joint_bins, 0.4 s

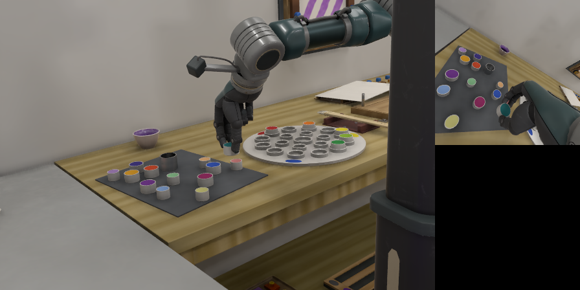R joints 36 20 -95 111 -3 -93 99, 344 62 81, 0 2 -100, 100 -9 0, 23, tips 15 28 124, 24 66 125, 7 66 125, -10 40 59, -21 40 54. Torso joints 871. Base. Camera -471 439 372, 87 -37 -31, -41 -91 -7

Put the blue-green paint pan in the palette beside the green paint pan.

131 183 126 155 125 155 129 22 128 128 128 128 128 128 128 128 128 128 128 128 128 129 127 127 128 128 128
